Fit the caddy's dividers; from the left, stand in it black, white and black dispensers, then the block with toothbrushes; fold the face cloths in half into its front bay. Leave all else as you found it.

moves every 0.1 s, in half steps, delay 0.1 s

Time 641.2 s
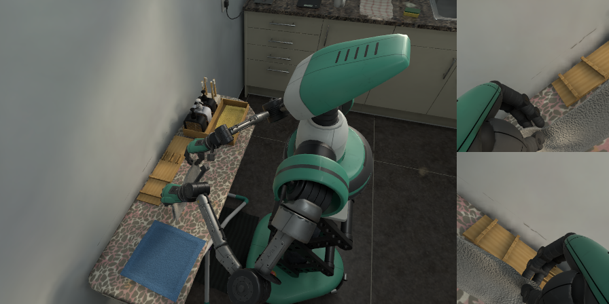C550 R458745442485599500405486527004t517542622i523561625m507560624r490543556l478541551e546722495 L442745395489599509592514463002t517457622i524440625m507441625r490458556l478458551e508707305

hold
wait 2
B500498500
B500490500
B500480500
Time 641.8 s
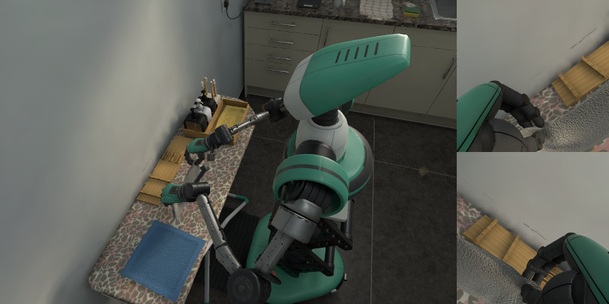C550 R458745442485599500405486527004t517542622i523561625m507560624r490543556l478541551e546722495 L442745395489599509592514463002t517457622i524440625m507441625r490458556l478458551e508707306

B500469501
R503498509 B500459501
B500451501
B500445500
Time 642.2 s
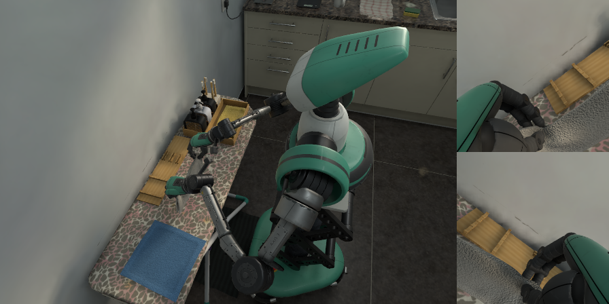C550 R462745456486599501405486527004t517542622i523561625m507560624r490543556l478541551e551722511 L446745409489599509592514463002t517457622i524440625m507441625r490458556l478458551e514707322

B500441500
B501439501
B501440501
B500442501
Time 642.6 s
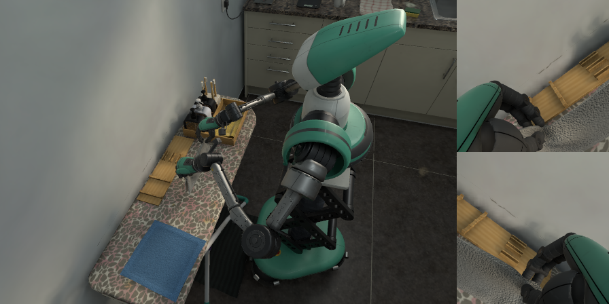C550 R468745476485599500405486527004t517542622i523561625m507560624r490543556l478541551e556722529 L453745429489599509592514464002t517457622i524440625m507441625r490458556l478458551e519707340

B500447501
B500453501
B500461500
L499500496 B500471500
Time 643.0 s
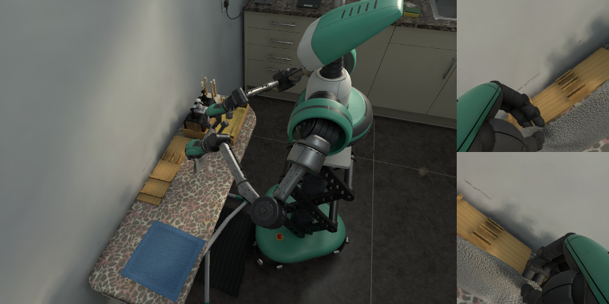C550 R475745498485599500405486526004t517542622i523561625m507560624r490543556l478541551e563722550 L459745451488599508592514464002t517457622i524440625m507441625r490458556l478458551e526707361

B500482500
hold
hold
hold
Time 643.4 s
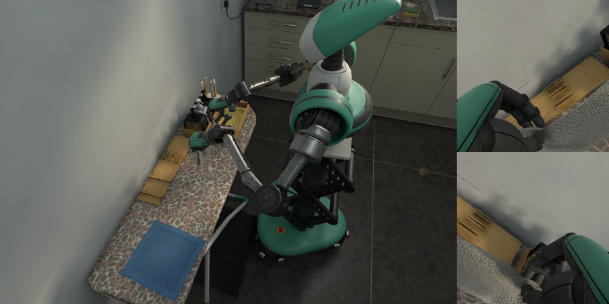C550 R477745506485599500405486526004t517542622i523561625m507560624r490543556l478541551e565722558 L462745459488599508592514464002t517457622i524440625m507441625r490458556l478458551e528707369

hold
hold
hold
hold
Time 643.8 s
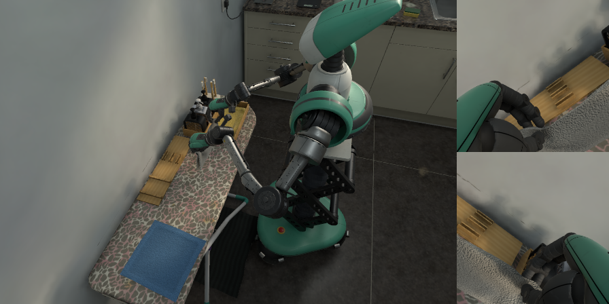C550 R477745505485599500405486526004t517542622i523561625m507560624r490543556l478541551e565722558 L462745458489599509592514464002t517457622i524440625m507441625r490458556l478458551e528707369

hold
hold
hold
hold
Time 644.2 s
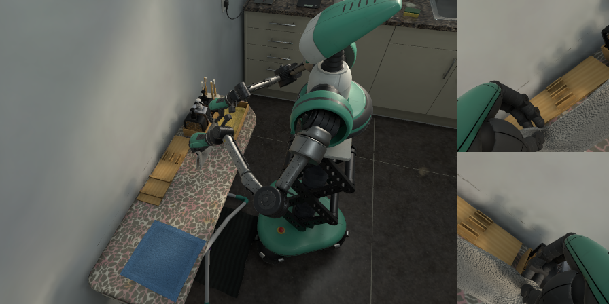C550 R477745505485599500405486526004t517542622i523561625m507560624r490543556l478541551e565722558 L462745458489599509592514464002t517457622i524440625m507441625r490458556l478458551e528707369

hold
R504500513501500502500 L504500513501500502500
R507500527501500504500 L507500527501500504500
R511500547503500508500 L511498547502500506500
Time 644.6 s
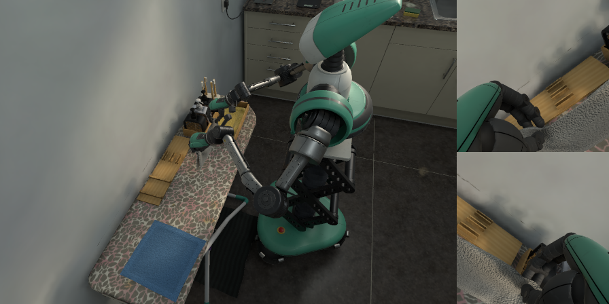C550 R477745506485599500405485526004t517542622i523561625m507560624r490543556l478541551e566722559 L462745459488599509592514464002t517457622i524440625m507441625r490458556l478458551e528707369

R513498559501500510500 L515498558503500509500
R516500568501500510500 L518500568504500511500
R518500572503500509500 L519500572503500509500i497511496
R518500574503500509500e556476553 L518500572505498509500
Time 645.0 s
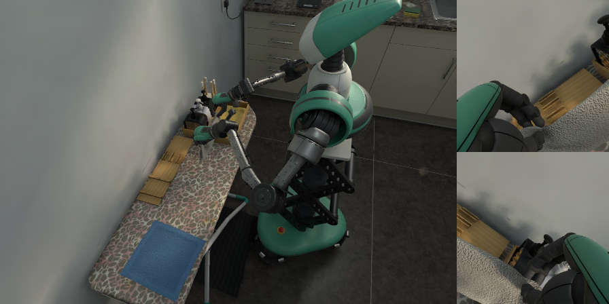C550 R480745519478598502406479526004t517542622i523561625m507560624r490543556l478541551e577720570 L465745472482598511591521464002t517457622i524440625m507441625r490458556l478458551e526716380

R516500573504498511500 L518500572506498511500
R516500573504498511500 L518500574504500511500i498512496
R518502574502500512500i499488496 L518500574504500511500e492524559
R518500574501500510500 L518500572504500511500
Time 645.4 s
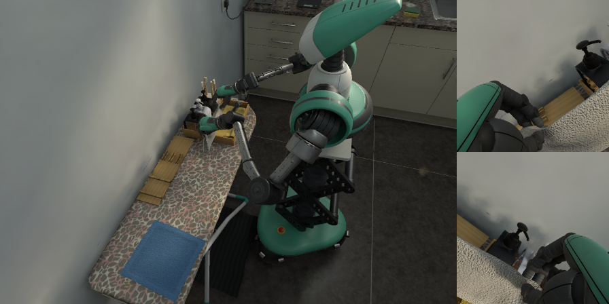C550 R483745533472596504407472524003t517542622i523561625m507560625r490543556l478541551e586716577 L468745486476596514590528465002t516457622i523439625m507441625r490458556l478458551e525721390

R516500575503500509500m499490496 L518500572504500511500m499510495
R516500573504500511500 L519500572504500511500
R518502572504500511500 L519500572506500511500
R518502572502500512500e547450529 L518500572506500511500
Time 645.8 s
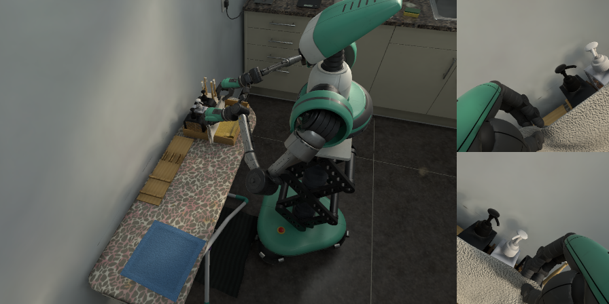C550 R486745548465593506410464524003t517542622i524561625m507560625r490543556l478541551e598708585 L471745501468593516587536466002t516457622i523439625m507441625r490458556l478458551e525726403

R516502573501500510500 L516502573504500511500e500508563
R512508574503500509500 L513506571504500511500e500504563
R506512570503500509500 L508510569505500509500e502504558
R502522558503500508500 L504520558504500507500
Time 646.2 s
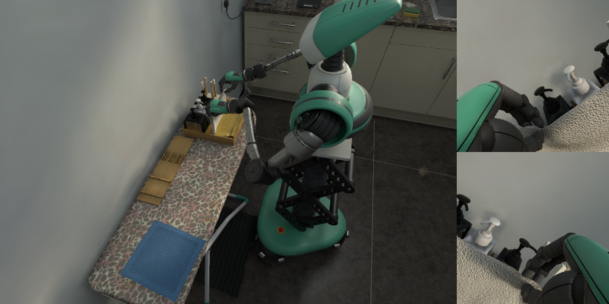C550 R489745564457590507413457523003t517542622i524561626m507560625r490543556l478541551e608699590 L474745517461590519584543468002t516457622i523439625m507441625r490458556l478458551e525728416

R500528544502500506500 L499528542502500506500
R497530524 L497530522501500504500
R496530508 L496530508
R498520501 L498520501
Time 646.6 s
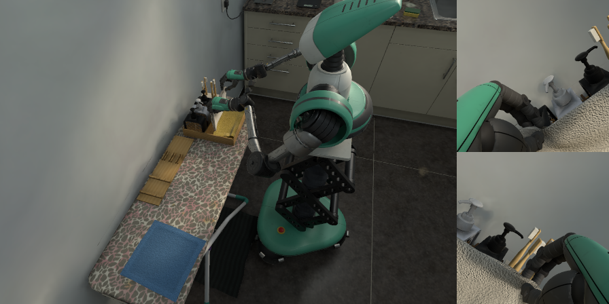C550 R489752573454588508415453522003t518542622i524561626m507560625r490543556l478541551e610699590 L474751526457588520582547469002t516457622i523439625m507441625r490458556l478458551e527729424

hold
hold
hold
hold
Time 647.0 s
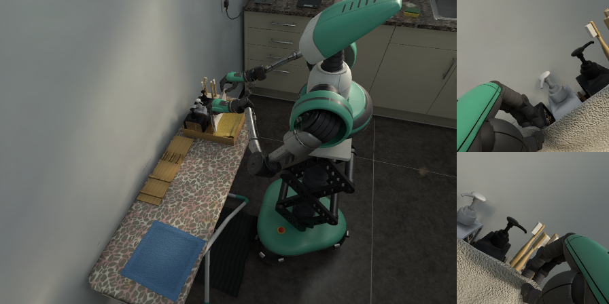C550 R489753573454588509415453522003t518542622i524561626m507560625r490543556l478541551e610700589 L474753526457588520582547469002t516457622i523439625m507441625r490458556l478458551e527729424

hold
hold
hold
hold
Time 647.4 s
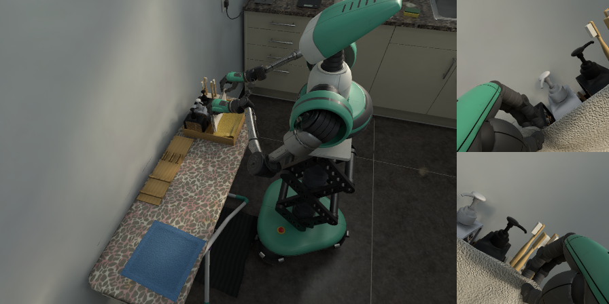C550 R489753573454588509415453522003t518542622i524561626m507560625r490543556l478541551e610700589 L474753526457588520582547469002t516457622i523439625m507441625r490458556l478458551e527729424

hold
hold
R496500499501500502500 L498500501502500506500
R492500503499500504500 L494502502504500511500
R492506503500500506500 L494506500508500518500
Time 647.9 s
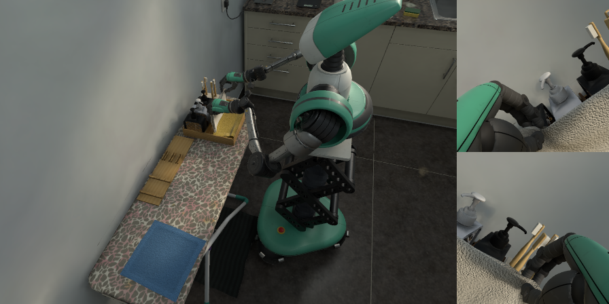C550 R488753573453588509415452522003t518543622i524561626m507560625r490543556l478541551e610700589 L474753527455587521581549469002t516457622i523439625m507441625r490458556l478458551e527730424

R496510501502500506500 L496508499509500520500
R501514497 L502514499506500517500
R508514497 L508514499504500511500
R514514498 L514516498
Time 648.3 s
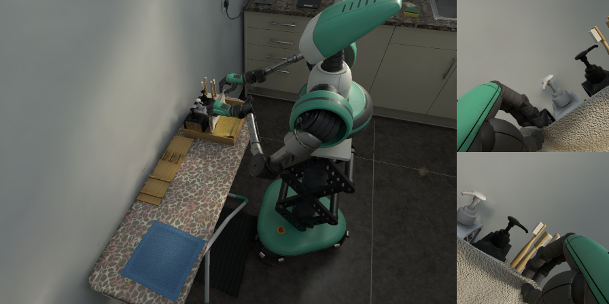C550 R488756573451586509416450522003t518543622i524561626m507560625r490543556l478541551e611703588 L473755527444579525574561472002t517457622i523439625m507441625r490458556l478458551e530731422

R520512496 L517514494
R521510493 L519512494e504502492
R521510493 L521510493499500498500
R521512493 L521510493
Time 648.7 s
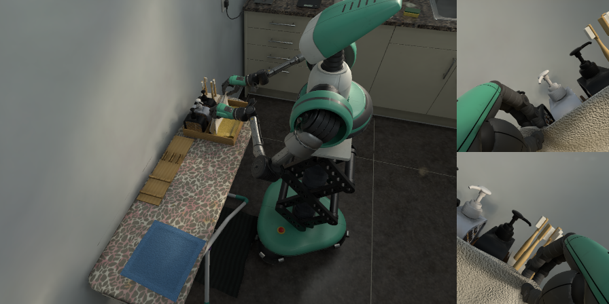C550 R492758572450586509416450522003t518543622i524561626m507560625r490543556l478541551e614703587 L477758526444579525574561472002t517457622i523439625m507441625r490458556l478458551e531732421

R519514494 L521514493499500496500
R519514494499500498500 L519514494499500496500
R519514494499500496500 L519512494498500494500
R519514494499500496500 L519512494498500494500
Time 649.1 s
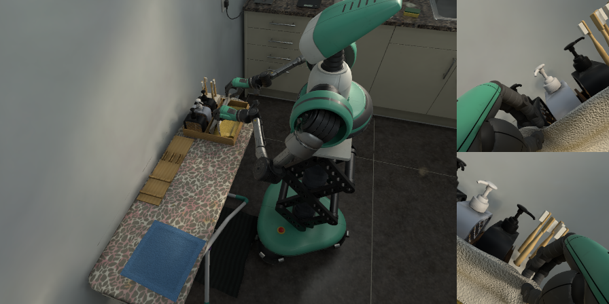C550 R496761571452587509416451522003t518543622i524561626m507560625r490543556l478541551e616703587 L481761524447581525576559471002t517457622i523439625m507441625r490458556l478458551e533733419

R517514494 L517514494498500494500
R517514494499500496500 L517516494496500495500
R517514494 L517516494496500493500
R515516495498500494500 L515516495497500491500
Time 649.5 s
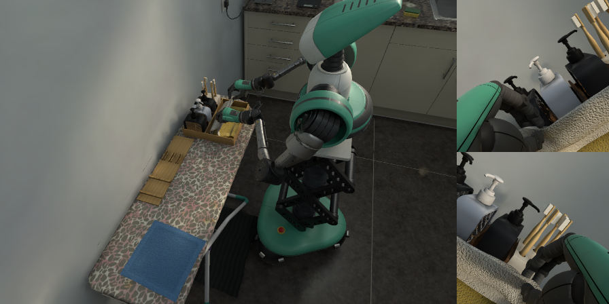C550 R500765570454588508415453523003t518543622i524561626m507560625r490543556l478541551e618702587 L485764523450584523578555470002t517457622i523439625m507441625r490458556l478458551e535734419

R513518496499500492500 L513516496496500489500
R511518496499500492500 L513518496496500489500
R513520496497500492500 L511518496496500489500
R514520498497500492500 L511518496496500489500
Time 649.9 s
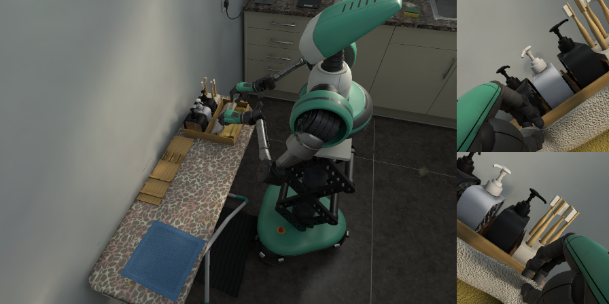C550 R503769569458591507412458523003t517542622i524561626m507560625r490543556l478541551e618702587 L488768522457588521582547469002t516457622i523439625m507441625r490458556l478458551e536735418

R511520496498500494500t500514494 L511520496496500489500e499498503
R508520497497500492500 L509522497496500489500
R508522497497500492500 L506520498494500489500
R506520498499500492500 L506520498494500489500
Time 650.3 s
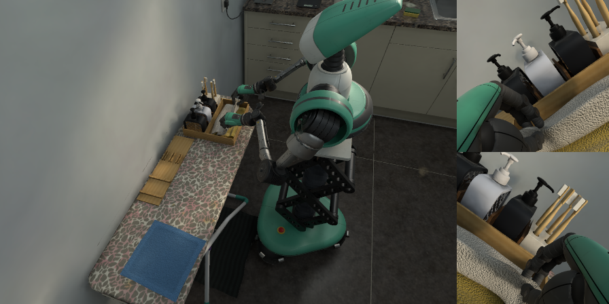C550 R505773568463593506410463524003t517542622i524561626m506560625r490543556l478541551e618702587 L490772521464591518585541468002t516457622i523439625m507441625r490458556l478458551e536735419

R505518496500500494500m499490495 L506520498496500489500
R504514499498500494500 L504516499497500491500
R504512499 L502510499498500494500
L502504499499500496500
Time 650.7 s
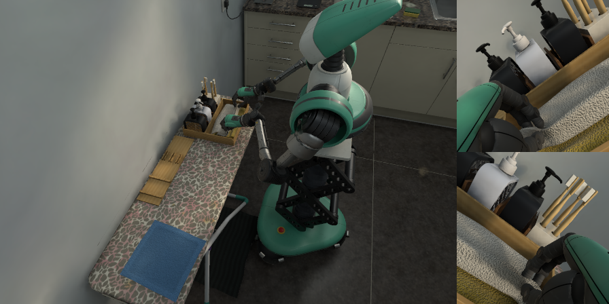C550 R506777568467594505409467524003t517542622i524561626m506560625r490543556l478541551e617703586 L491776521470594515588533466002t516457622i523440625m507441625r490458556l478458551e536735420

hold
hold
hold
R498494501e494490506 L498494501501500502500
R494486502t500515494e492488509 L494486502501502504500
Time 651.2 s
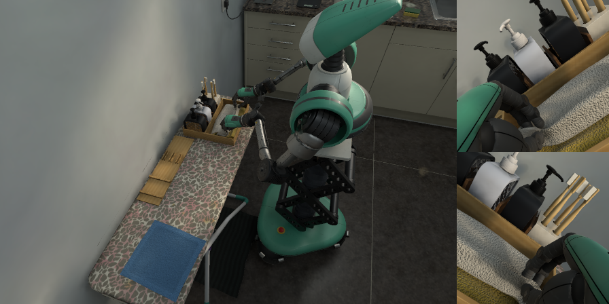C550 R506777568467594505409467524003t517542622i524561626m506560625r490543556l478541551e617703586 L491777521471595515588532466002t516457622i523440625m507441625r490458556l478458551e536735420

R492476503 L492478501502504506500
R491472503501500502500 L490472501502506506500
R489466504501500504500i498487496 L488466502502506506500
R489466504 L489464504504506507500
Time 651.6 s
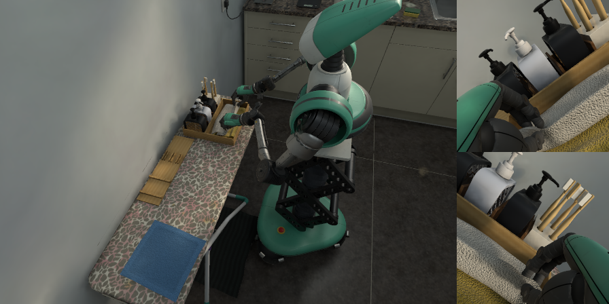C550 R505773568467594505409466524003t517542622i524561626m506560625r490543556l478541551e616701588 L490773521469593517586536464002t517457622i523440625m507441625r490458556l478458551e535735419

R489466504501500504500 L489466504504506507500
R487466504m500490495 L487466504503506508500e482488491
R482468504501498504500 L482468504503508508500
R481468506501498504500 L478468505505508509500
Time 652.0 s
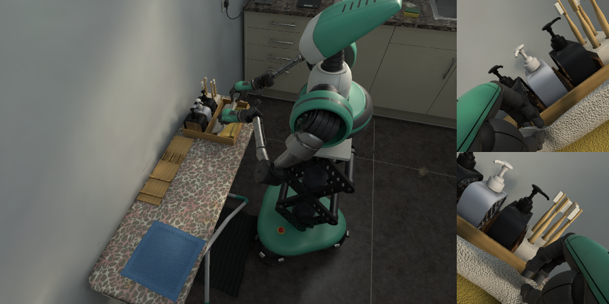C550 R502766569464593506410464524003t518542622i524560626m506559625r490543556l478541551e615698589 L487765522465591521583541462002t517457622i523439625m507441625r490458556l478458551e532733417

R479470507501500504500 L478470505505508509500
R479470507501500504500 L478470505505508509500
R479472507501500504500 L478472505504508507500
R479470507501500504500 L477472506505508509500
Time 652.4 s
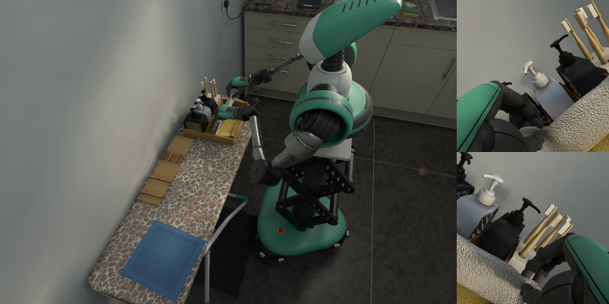C550 R497759571462592506411461523003t518542622i524560626m506559625r490543556l478541551e613697590 L482758524460588526577548458002t517457622i523439625m507441625r490458556l478458551e529731415

R477472508501500504500 L475474506505510509500
R475474508501500504500 L473478507505512509500
R473478509501500504500 L469482508505514509500
R471482508501500504500 L467486509507516508500
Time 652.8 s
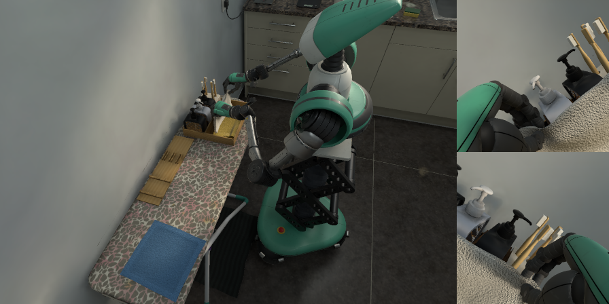C550 R492753572459591507412459523003t518542622i524560626m506559625r490543556l478541551e611697590 L476753526457584532571554454002t517457622i523439625m507441625r490458556l478458551e525728413

R469486508 L469494508506514506500m499510495e480484490
R471492508 L470498506504510505500
R477496506 L477500506501506504500
R483500506 L483500506503504503500
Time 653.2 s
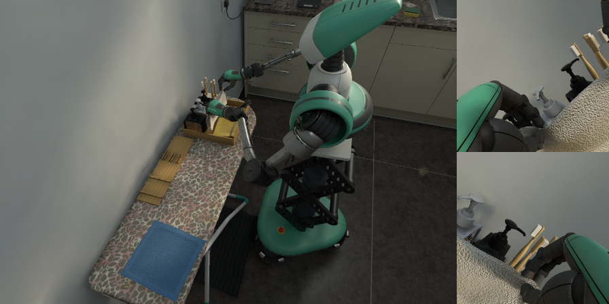C550 R486751574459591507412458523003t518542622i524560626m506559625r490543556l478541551e607700590 L470752528457581539564558450002t517457622i523439625m506442625r490458556l478458551e522725412

L491500503
R498500501
hold
L502500499
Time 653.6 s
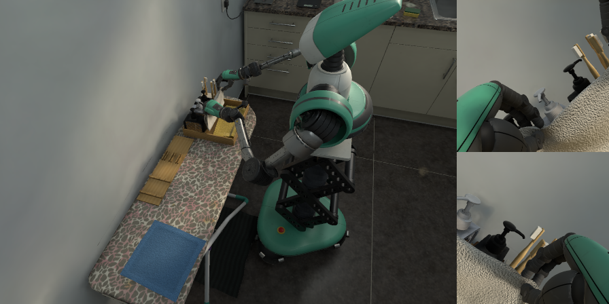C550 R484751575458591507412458523003t518542622i524560626m506559625r490543556l478541551e606701589 L468752528456581540563559450001t517457622i523439625m506442625r490458556l478458551e522725413

hold
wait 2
L503500501
hold
hold
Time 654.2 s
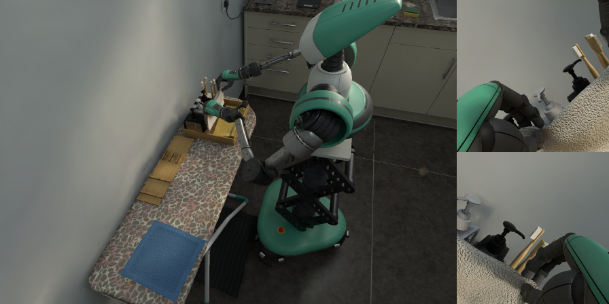C550 R484751575458591507412458523003t518542622i524560626m506559625r490543556l478541551e606701589 L468752528456580540563559450001t517457622i523439625m506442625r490458556l478458551e522726413

L500498500
hold
hold
hold
hold
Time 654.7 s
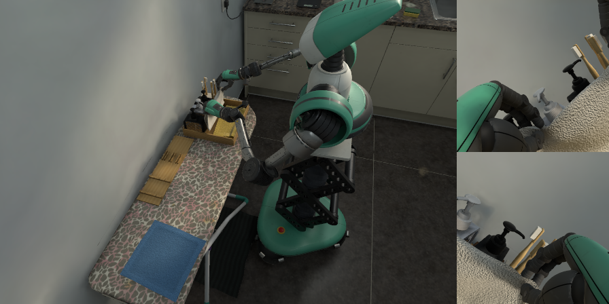C550 R484751575458591507412458523003t518542622i524560626m506559625r490543556l478541551e606701589 L468752528456581540563559450002t517457622i523439625m506442625r490458556l478458551e522726413

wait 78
R502504499 L502504499
R502508499 L502508499
R504514499 L504514499
R508516497 L506516498
R511518496 L508520497
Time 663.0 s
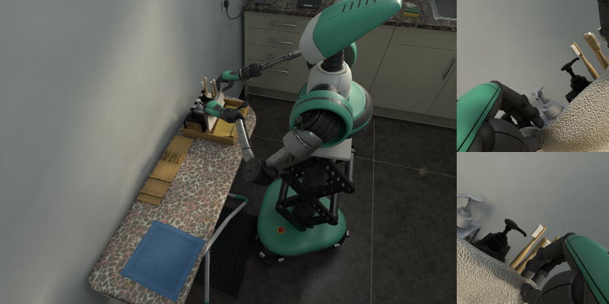C550 R485754574458591507412458523003t518542622i524560626m506559625r490543556l478541551e606702589 L469755528456581540563559450002t517457622i523439625m506442625r490458556l478458551e523727413

R513516496 L511520496
R515514495 L513518496
R517514494 L515516495497500499500
R519514494 L517514494497498499500
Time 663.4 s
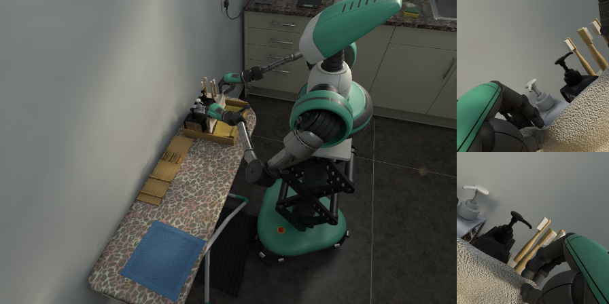C550 R488757574458591507412458523003t518542622i524560626m506559625r490543556l478541551e609702588 L471758528456581540563559450002t517457622i523439625m506442625r490458556l478458551e525728412

R521512493 L519512494497498499500
R522512495 L521510493499496496500
R522512495 L521512493499496496500
R521514493e511494503 L519512494497494497500e506504500
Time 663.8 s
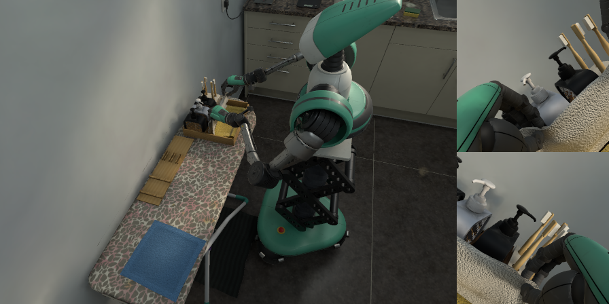C550 R492759572458591507412458523003t518542622i524560626m506559625r490543556l478541551e611702588 L475761526457582538565557450002t517457622i523439625m506442625r490458556l478458551e527730412

R519514494 L520510496497494497500
R517514494 L520510496496492495500
R517514494 L520512496496492495500
R517516494499500498500 L520512496496494495500
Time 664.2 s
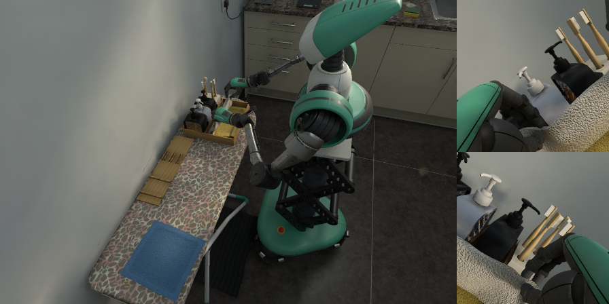C550 R496762571458591507412458523003t518542622i524560626m506559625r490543556l478541551e613701588 L479763525458584534569554452002t517457622i523439625m506442625r490458556l478458551e529731412

R517516494499500496500 L518514496496494495500
R515518495499500496500 L517516494496492493500
R515518495499500496500 L515516495495492491500
R513518496499500496500 L515516495495492491500
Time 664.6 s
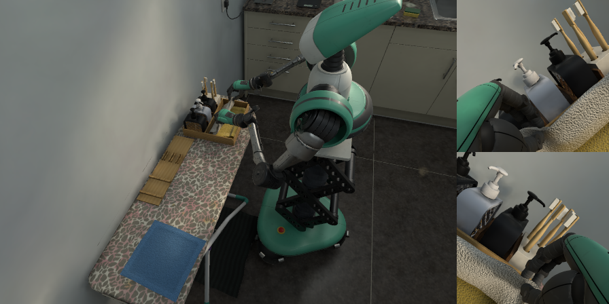C550 R499766570460591507412459523003t518542622i524560626m506559625r490543556l478541551e615701588 L483767524460586530573550454002t517457622i523439625m506442625r490458556l478458551e532733413

R513518496499500496500 L514516498496492493500
R511520496498500494500 L514518498496492493500
R511522496 L511518496495494491500
R509522497499500496500 L509520497495494491500
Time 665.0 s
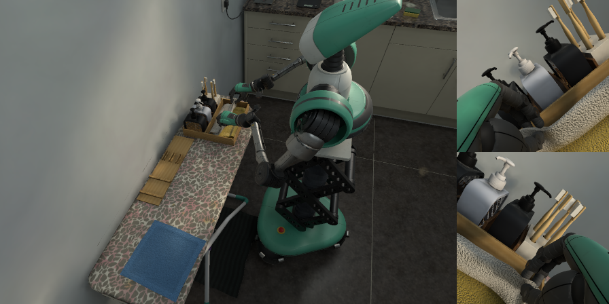C550 R502770569463593506410463524003t518542622i524560626m506559625r490543556l478541551e616702587 L486770523463589525578545457002t517457622i523439625m506442625r490458556l478458551e534734415

R509522497499500496500 L508520499495494491500
R506520498499500496500 L508520499495494491500
R506520498499500496500 L508518497496494493500
R506514498499500496500 L506514498498494494500e500500506
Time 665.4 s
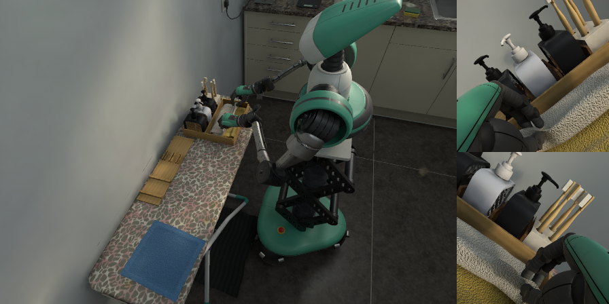C550 R504775569465594505409465524003t518542622i524560626m506559625r490543556l478541551e616704586 L488775522468593520583538459002t516457622i523440625m506442625r490458556l478458551e535735417

R504510499t500516493 L504510499498496494500
hold
R502502499
hold
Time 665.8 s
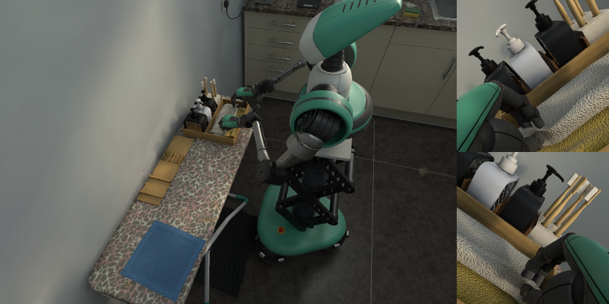C550 R505777568467594505409467524003t518542622i524560626m507559625r490543556l478541551e616704586 L489777522471594518585534461002t516457622i523440625m506442625r490458556l478458551e536735419

hold
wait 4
L499500498
hold
hold
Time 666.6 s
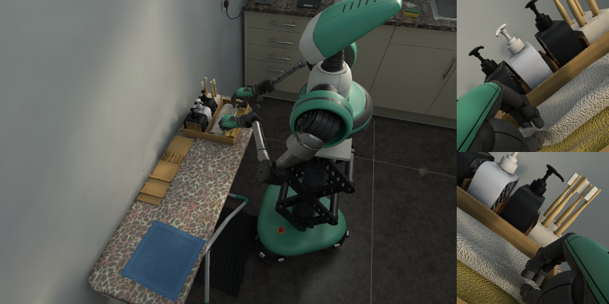C550 R505777568467594505409467524003t518542622i524560626m507559625r490543556l478541551e616704586 L489777522471594518585534460002t516457622i523440625m506442625r490458556l478458551e535735418

hold
Rt499514494i498488495m499491496r500500501l500500501 L502498499t501487495i499511497m499509496l500500501
R504500499t498505498i499493497m499495498r500499502l500500503 L504498499t500496498i499506498m500504498r500502502l500500503
R506498498t497491501i499503499m500504500r500498505l501498507 L504498499t499510502i500497500m500496500r500502505l501502507
Rt497490502i499502500m500503501r500498508l500498504 L504498499i500499500m500497500r500502509l501502504
R504496499t498484502i499508500m501509501 L506496498t499515502i500493500m500491500l500501503
